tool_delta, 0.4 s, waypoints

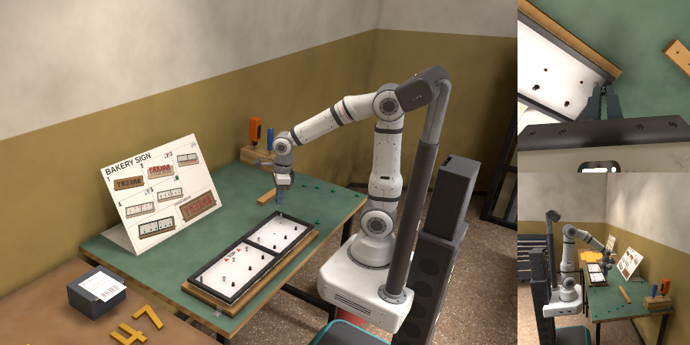R 121 838 1446, 0 100 1, -12 -1 99, 8. Base. Camera 1762, 3 45 89, 100 -6 0

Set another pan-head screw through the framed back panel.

R527397507502500487492 B501500500
